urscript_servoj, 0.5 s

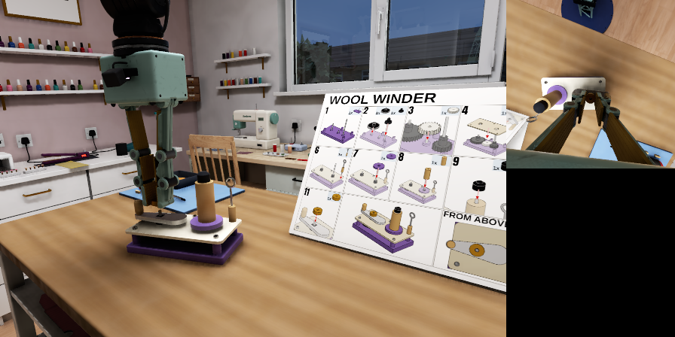R joints -14 33 125 0 22 -168, 617 149 102, 0 0 -100, -5 100 0, 23. Torso joints 160. Base. Camera 208 -296 270, 84 49 -22, 50 -87 -4
servoj([-0.2498, 0.5726, 2.1877, -0.0035, 0.3850, -2.9362])
rq_move(222)
set_torso([0.160])
set_base([0.000, 0.000, 0.0000])

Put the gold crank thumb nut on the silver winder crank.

servoj([-0.2484, 0.5883, 2.1924, -0.0026, 0.3638, -2.9379])
rq_move(255)
set_base([0.000, 0.000, -0.0002])
